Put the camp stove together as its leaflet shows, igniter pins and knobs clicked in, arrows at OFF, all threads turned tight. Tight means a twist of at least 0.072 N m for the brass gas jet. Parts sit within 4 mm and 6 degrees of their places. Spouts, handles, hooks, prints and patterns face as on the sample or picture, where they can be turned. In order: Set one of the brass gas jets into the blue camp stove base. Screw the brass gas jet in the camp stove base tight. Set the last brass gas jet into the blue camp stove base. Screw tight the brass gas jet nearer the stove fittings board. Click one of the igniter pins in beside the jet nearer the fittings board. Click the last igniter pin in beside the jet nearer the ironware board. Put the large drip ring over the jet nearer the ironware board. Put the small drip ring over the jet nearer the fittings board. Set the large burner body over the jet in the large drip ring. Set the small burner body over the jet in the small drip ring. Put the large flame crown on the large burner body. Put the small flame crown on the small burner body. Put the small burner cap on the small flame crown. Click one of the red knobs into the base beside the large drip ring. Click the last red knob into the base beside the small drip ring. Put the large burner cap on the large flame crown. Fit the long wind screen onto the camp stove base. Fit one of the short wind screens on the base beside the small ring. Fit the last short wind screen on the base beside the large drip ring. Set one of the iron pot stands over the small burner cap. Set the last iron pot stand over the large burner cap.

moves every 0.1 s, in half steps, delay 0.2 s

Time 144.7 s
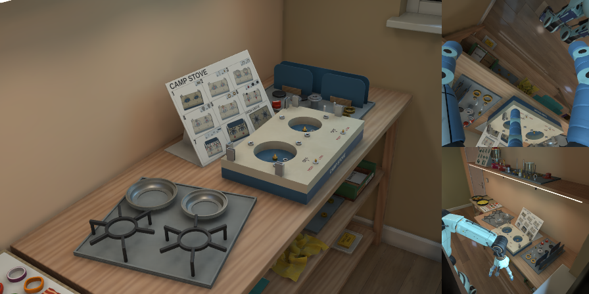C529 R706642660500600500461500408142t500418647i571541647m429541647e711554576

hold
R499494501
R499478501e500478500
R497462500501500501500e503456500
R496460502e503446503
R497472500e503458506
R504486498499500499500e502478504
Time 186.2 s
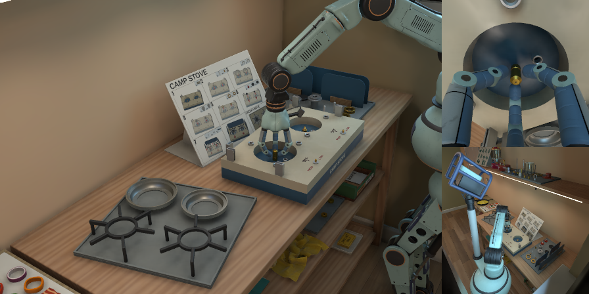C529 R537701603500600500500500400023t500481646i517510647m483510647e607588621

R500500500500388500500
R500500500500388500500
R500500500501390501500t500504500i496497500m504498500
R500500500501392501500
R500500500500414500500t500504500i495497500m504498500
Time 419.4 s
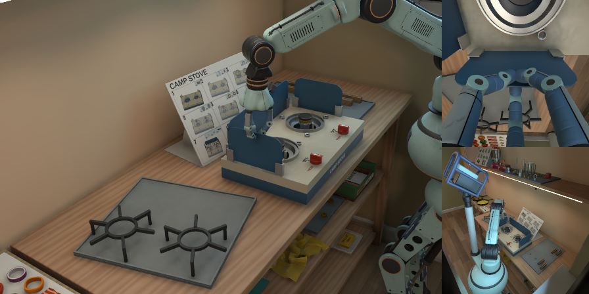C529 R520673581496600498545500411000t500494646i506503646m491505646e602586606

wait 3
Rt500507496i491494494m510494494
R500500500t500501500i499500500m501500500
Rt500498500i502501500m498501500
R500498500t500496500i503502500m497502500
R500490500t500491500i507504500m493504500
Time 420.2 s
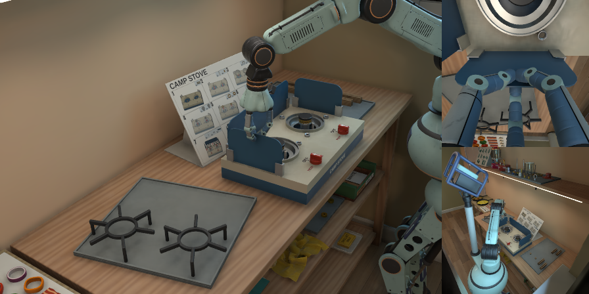C529 R520674581496600498545500411002t500493646i507504646m490506647e602586606

R501478501t500498500i502501500m499501500
R499466507t500488500i511506500m490505500
R496458516500502500500t500487500i512507500
R488456536500510497500
R481458554500520497500
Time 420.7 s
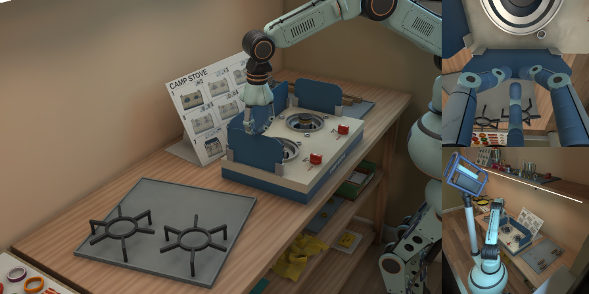C529 R520668582496600498545500410020t500482646i514508646m482510647e603584607

R477464570500526497500
R476468574501528496500m499501500
R477478570501528496500
R480484561503526497500
R484488546501516499500
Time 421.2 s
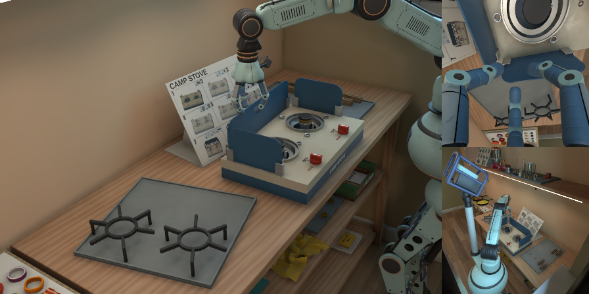C529 R515658596498600499527499404037t500474646i523513646m477513647e601586613

R489492531501506499500t500493500i506503500m495503500
R493496521t500482500i516509500m484509500
R496498510t500471500i525515500m475514500
R499498504m479512500
hold
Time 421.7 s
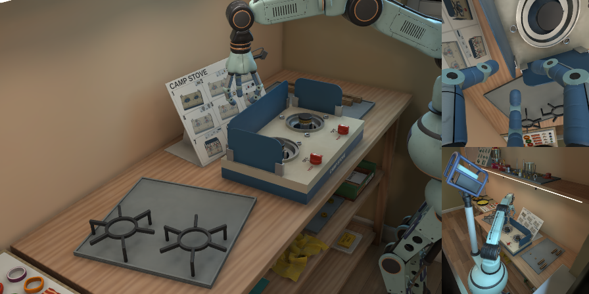C529 R511655608500600500515500401059t500462647i532518647m468518647e598591618

hold
Ri502501500
hold
B500501500
B500503500
R499500499 B500505500
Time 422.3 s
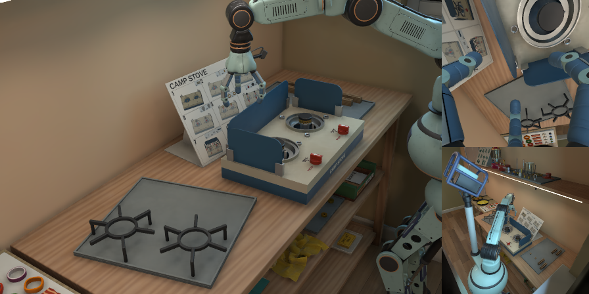C529 R511655608500600500515500401097t500443646i549528646m451528647e597591618

R499500499500502500500 B500507500
B500510500
B500512500
B499515500
B499517500
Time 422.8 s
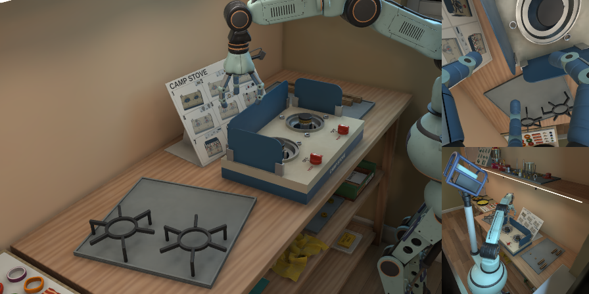C529 R509655606500600500514500401097t500443646i549529646m451528647e596591616

B500519500
B500521500
B500524500
B499525500
B499527500
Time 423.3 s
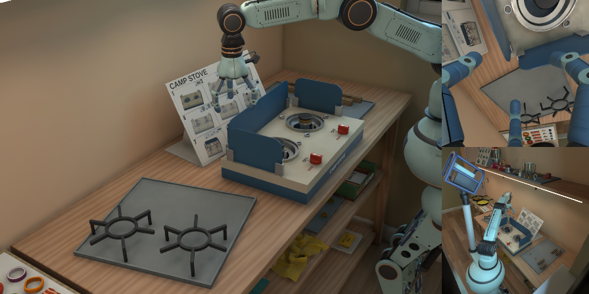C529 R505655599500600500514500401097t500443646i549529646m451528647e590591607

B499529500
B500530500
B500532500
B499533500
B499535500
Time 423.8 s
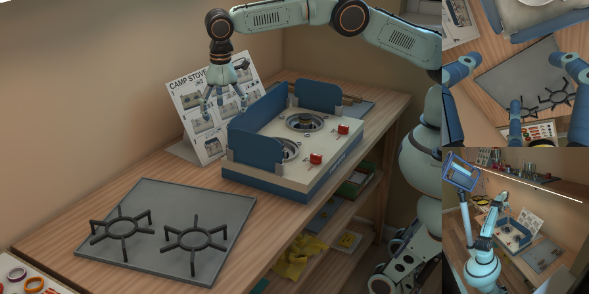C529 R496655585500600500514500401097t500443646i549529646m451528647e582591595

B499536501
B499537501
B500538500
B500538500
B499539500
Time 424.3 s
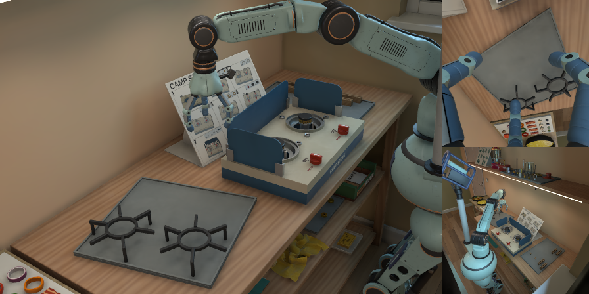C529 R486655570500600500514500401097t500443646i549529646m451528647e571591578

B499539500
B499540500
B499540500
B499540500
B499539500
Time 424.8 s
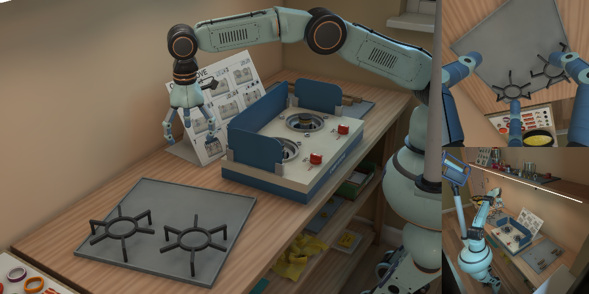C529 R473655550500600500514500401097t500443646i549529646m451528647e560591560

B500539500
B500539500
B499538500
B499537500
B499536500
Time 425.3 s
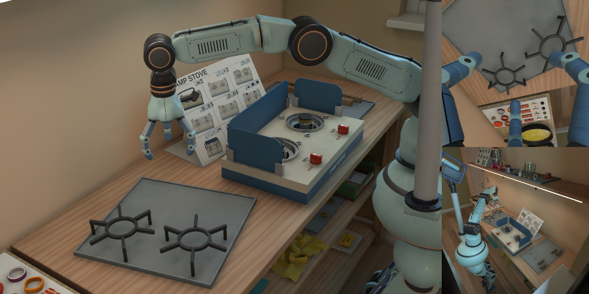C529 R461655532500600500514500401097t500443646i549529646m451528647e548591542

R500500500 B499534500
B499533500
B500532500
B500531501
B499530501
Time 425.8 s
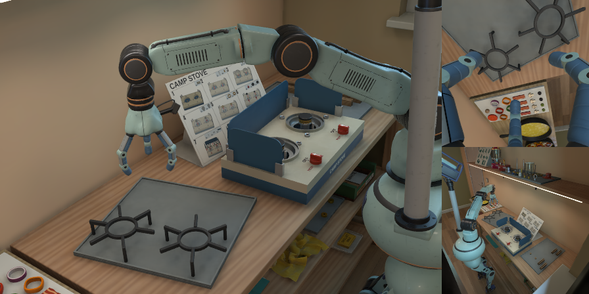C529 R451655517500600500514500401097t500443646i549529646m451528647e537591526

B499528500
B500525500
B500523500
B500522500
B499520500
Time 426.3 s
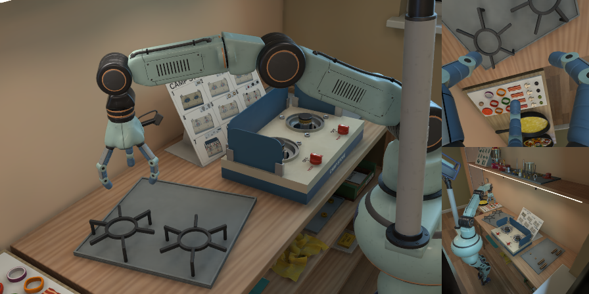C529 R442655502500600500514500401097t500443646i549529646m451528647e528591512

B499517500
B500515500
B500512500
B500510500
B500508500
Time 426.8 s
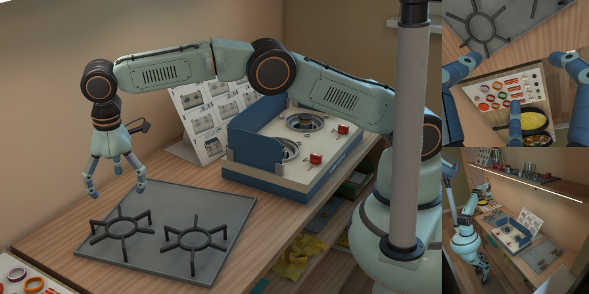C529 R436655493500600500514500401097t500443646i549529646m451528647e522591504

B500505500
B500503500
hold
hold
hold
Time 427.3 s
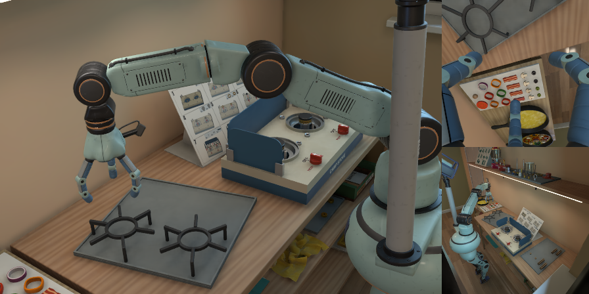C529 R434655490500600500514500401097t500443646i549529646m451528647e520591500

R497488500
R494474500
R490462499
R489458500500502500500
R494466503500508500500
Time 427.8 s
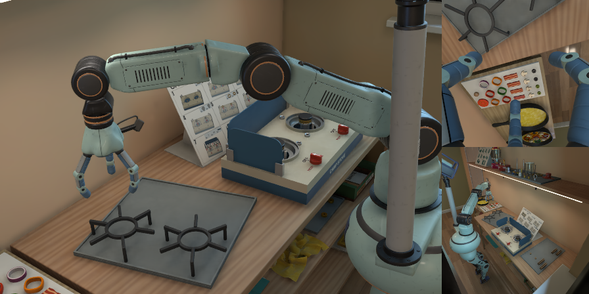C529 R433651490500600500514500401097t500443646i549529646m451528647e520592500

R502478507500512500500
R503492508500514500500
R497506509500518500500
R493520507500520500500
R490532510500518500500
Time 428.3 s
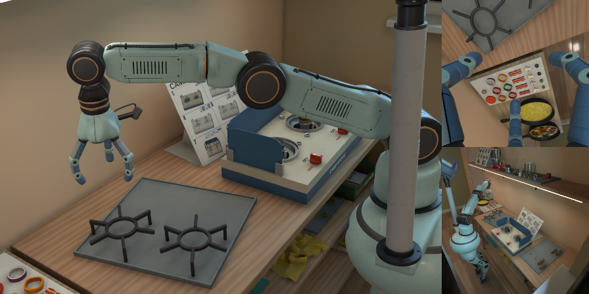C529 R432645492500600500504500400097t500443646i549529646m451528647e517597500

R488540513500518500500
R486552514500520500500
R482570519500520500500
R481580526500518500500
R481586532500518500500
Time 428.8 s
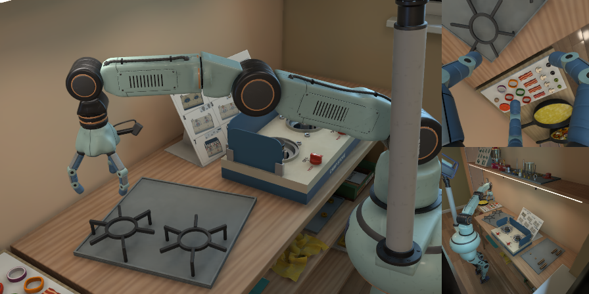C529 R429656495500600500486500401097t500443646i549529646m451528647e515602501

R484584534500516500500
R488574536500510500500
R491562536499506501500
R494550535
R495542537
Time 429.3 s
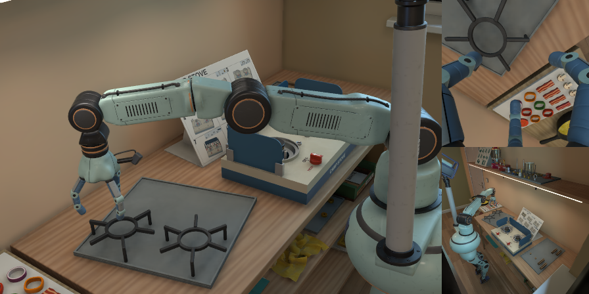C529 R425678504501600500472500404097t500443646i549528646m451528647e511614506

R495536537
R496532535
R498526534
R501520531
R510514524
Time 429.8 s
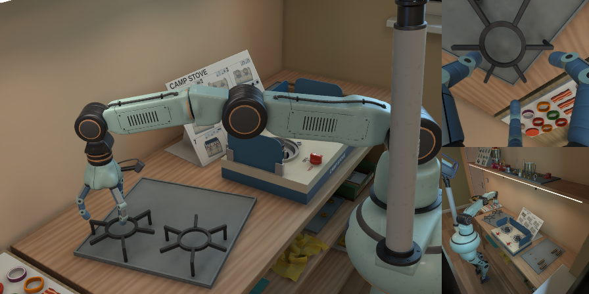C529 R424689514500600499472499404097t500443646i549528646m451528647e510620511

R520510519
R520504511
R516502504
R507500501
hold
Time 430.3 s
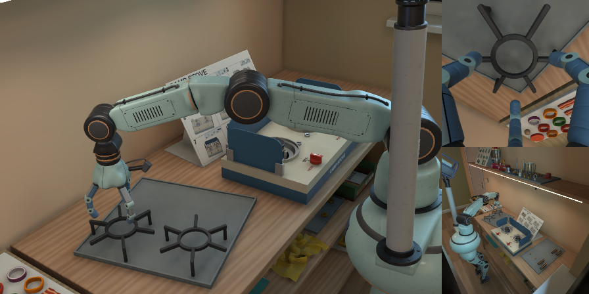C529 R427692519500600499472499404097t500443646i549528646m451528647e512613515

R500500500
hold
hold
R500512500503500500500
R500526503
R499540501
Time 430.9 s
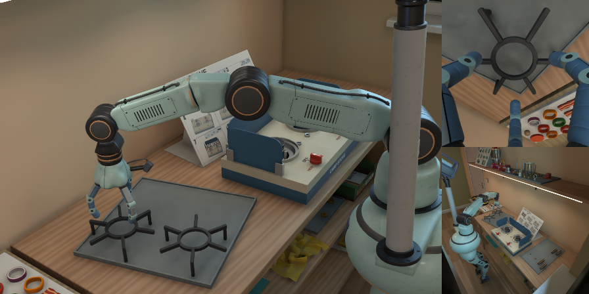C529 R428692519500600500472500404097t500443646i549528646m451528647e513611515

R499546501
R500544500
R500534500t500506500i495497500m504498500
R500524500
R500512500m504498500
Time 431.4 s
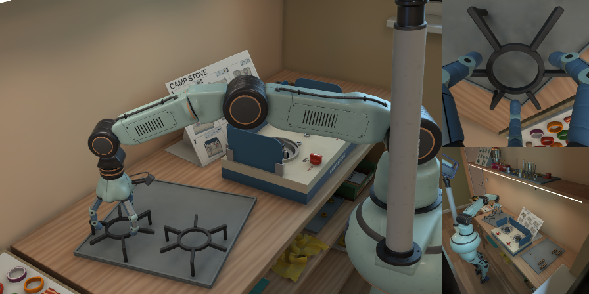C529 R428703520500600501472501404097t500443646i549528646m451528647e511616515

Rt500503500i496497500m504498500
R500502500t500504500i496497500m504498500
Rt500504500i496497500m500500499
Ri495497500m505497500
Rt500510499i487493498m513492498
Rt500516498i479488496m522487496
Rt500517497i477487495m523487495
Rt500517497i478488495
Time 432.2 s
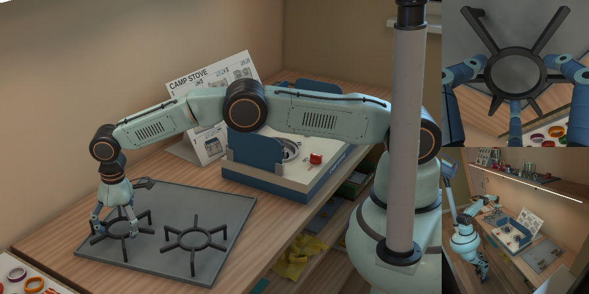C529 R428706520500600501472501404082t500452647i542524646m457525646e511618515

R500498500
R500488500
R500474500
R504454504
R511436508
R526426519
R539422529
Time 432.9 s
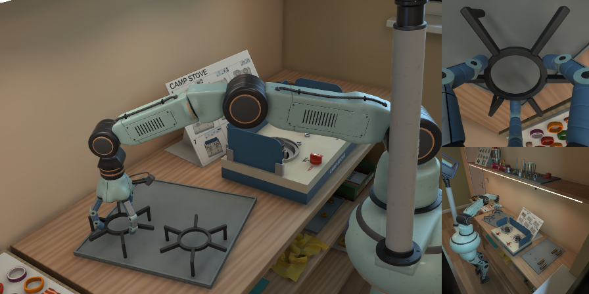C529 R428701520500600501472501404081t500452646i542523646m457525646e512614515

R550422540i478490495
R560426547
R568434551
R570442554
R573446556
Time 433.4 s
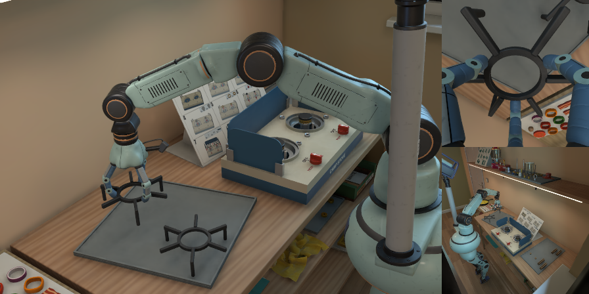C529 R439681529499600501472500404081t500452646i542524646m457525646e522590519

R575450558500502497500
R576454559
R578458558500504500500
R579462559500504500500
R579464559501504499500
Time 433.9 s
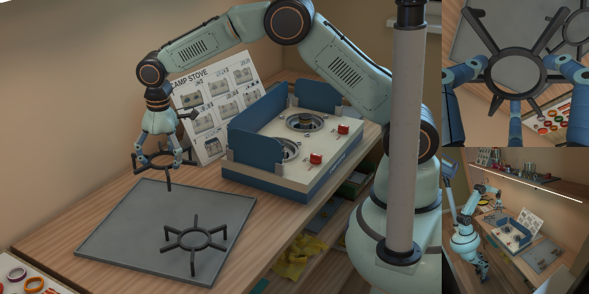C529 R459667545500600500471500404081t500452646i542524646m456525646e538570526

R582466559500506497500
R582468559500506497500
R582470559501506499500
R583472558501506499500
R586474558500506500500
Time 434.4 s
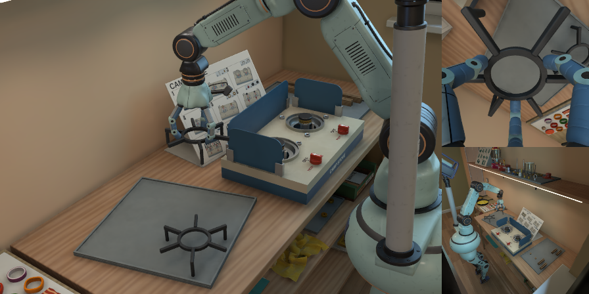C529 R481658561500600500466500406081t500452646i542524646m456525646e554558530

R586478558500506500500
R586484558500506497500
R586488558500506497500
R585494559501508499500
R583500561501508499500
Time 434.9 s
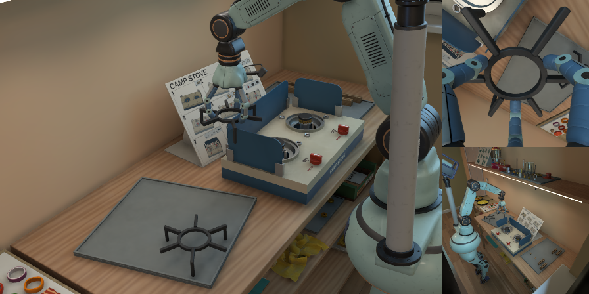C529 R505652577500600500461500408081t500452646i542524646m456525646e569551532

R581506563501506499500
R578512566501506499500i477490495m522486496
R575516572501506499500
R572520575500506500500
R567522578500506500500m524487495
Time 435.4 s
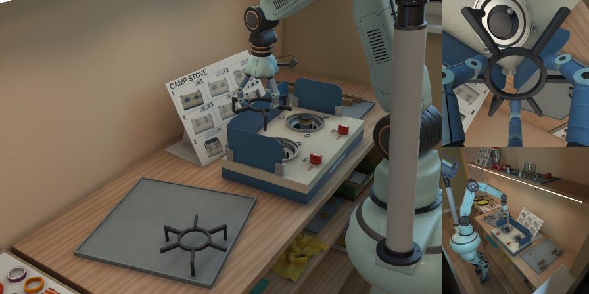C529 R528653595500600500455500411081t500452646i541524646m456525646e577549535

R562522579501506499500
R560524579501506499500
R561524581501506499500
R560526582501506499500
R557530582501506499500
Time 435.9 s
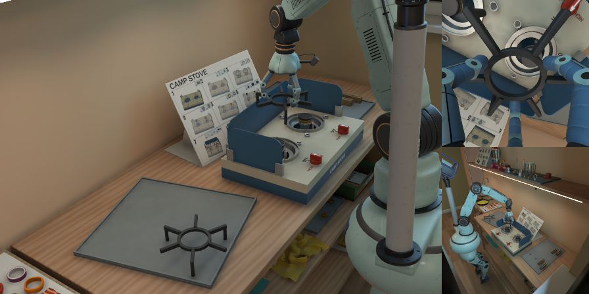C529 R544659614500600500450500413081t500452646i541525646m456525647e579554548

R553534581503506500500
R550538578503504500500
R545542568i479488495m525488495
R537542557500502500500
R523538539
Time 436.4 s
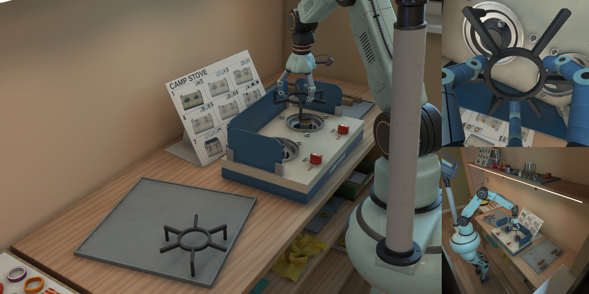C529 R561669639500600500446500416081t500452646i541525646m456525647e581564565

R513534521
R506524508
R503512503
R501504501
hold
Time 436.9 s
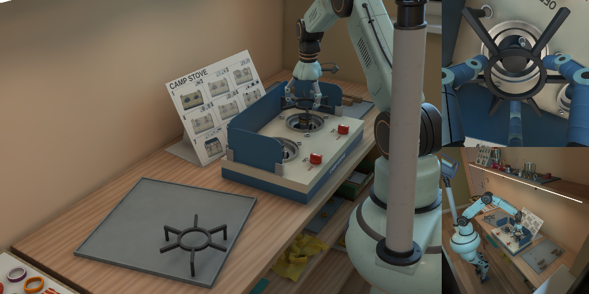C529 R567680649500600500445500416081t500452646i541524646m456526647e583573575

hold
hold
hold
R500512497
R498528496503500500500
R499530499
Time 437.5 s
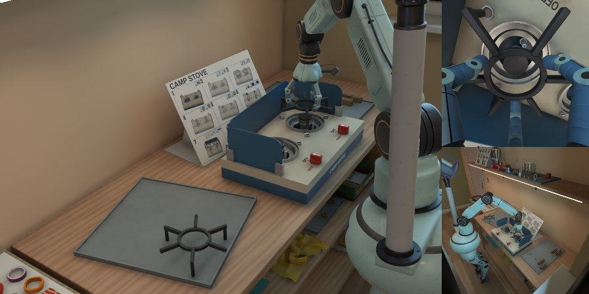C529 R568681649500600500445500416081t500452646i541524646m456526647e583573575

R500522500
R501516499i478490495m524487495
R499512499
hold
hold
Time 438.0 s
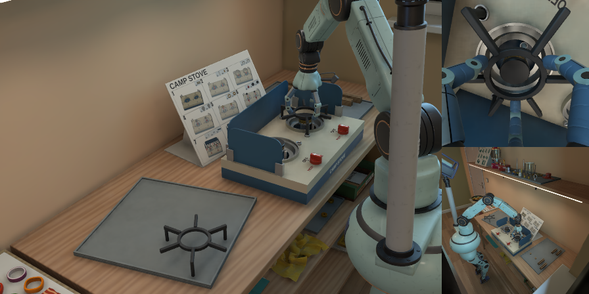C529 R568688649500600501445501416081t500452646i541524646m456526647e582576577

R500498500
hold
R500500500t500512498i483492497m518490497
Rt500504500i494497500m506497500
Rt500499500i501500500m499501500
Rt500497500i503502500m497502500
Rt500495500i504502500m496502500
Rt500493500i506504500m494503500
Rt500495500i505503500m498501500
Ri503501500
